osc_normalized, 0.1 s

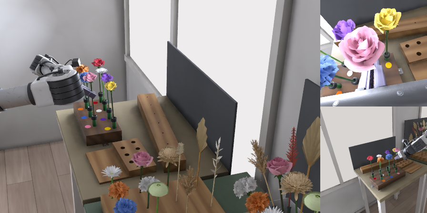R 649 299 185, 77 17 -62, 19 -98 -3, 4. Camera 679 -1294 927, 13 88 -45, 99 -14 1

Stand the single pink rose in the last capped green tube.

[0.003, 0.001, -0.047, 0.000, 0.000, 0.000, 0.88]
